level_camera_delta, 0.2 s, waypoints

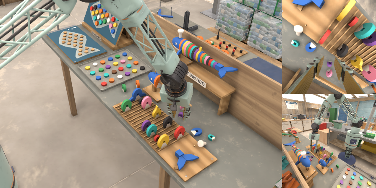R 184 959 1020, 17 93 34, -92 3 39, 44. Base. Camera 1027, 0 63 77, 100 0 0

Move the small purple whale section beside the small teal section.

R492507504503506502500 B500500500
